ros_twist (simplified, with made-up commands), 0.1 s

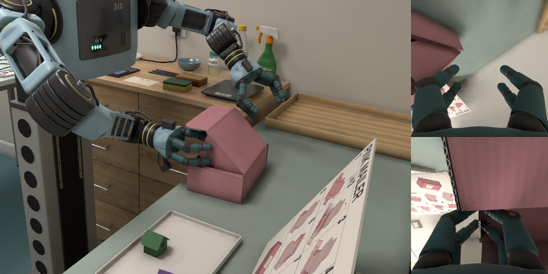R 464 -59 903, 100 5 -5, -5 100 8, 0, tips 18 -6 130, 19 7 130, -19 7 131, -19 -6 131. L 507 176 968, 74 -15 -65, 51 75 41, 69, tips 18 43 131, 19 -43 131, -19 -43 131, -19 43 131. Base. Camera 874 -834 1313, -44 81 -39, 87 49 5

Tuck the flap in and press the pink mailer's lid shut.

right_twist: {linear: {x: 0.000, y: 0.000, z: 0.000}, angular: {x: 0.00, y: 0.00, z: 0.00}}
right_gripper: {position: 0.000}
right_thumb: {thumb_x: 0.000, thumb_y: 0.000, thumb_z: 0.000}
right_index: {index_x: 0.000, index_y: 0.000, index_z: 0.000}
right_middle: {middle_x: 0.000, middle_y: 0.000, middle_z: 0.000}
right_ring: {ring_x: 0.000, ring_y: 0.000, ring_z: 0.000}
left_twist: {linear: {x: -0.028, y: -0.123, z: 0.062}, angular: {x: 0.39, y: 0.79, z: -0.61}}
left_gripper: {position: 0.070}
left_thumb: {thumb_x: 0.000, thumb_y: 0.000, thumb_z: 0.000}
left_index: {index_x: 0.000, index_y: 0.000, index_z: 0.000}
left_middle: {middle_x: 0.000, middle_y: 0.000, middle_z: 0.000}
left_ring: {ring_x: 0.000, ring_y: 0.000, ring_z: 0.000}
cmd_vel: {linear: {x: 0.000, y: 0.000}, angular: {z: 0.00}}
